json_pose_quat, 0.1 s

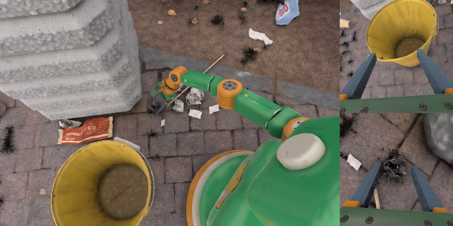R 528 -129 29, 28 39 -88, 93 -35 15, 58. L 256 328 364, 67 -39 -63, -68 -68 -29, 80. Camera 227 98 846, 25 -27 -93, -79 -62 -4
{"right": {"position": [0.528, -0.129, 0.029], "rotation": [0.078, -0.786, -0.566, -0.236], "gripper": 0.058}, "left": {"position": [0.256, 0.328, 0.364], "rotation": [0.032, 0.810, -0.400, 0.427], "gripper": 0.080}}

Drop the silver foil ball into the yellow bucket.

{"right": {"gripper": 0.055}, "left": {"rotation": [0.032, 0.810, -0.400, 0.428]}}
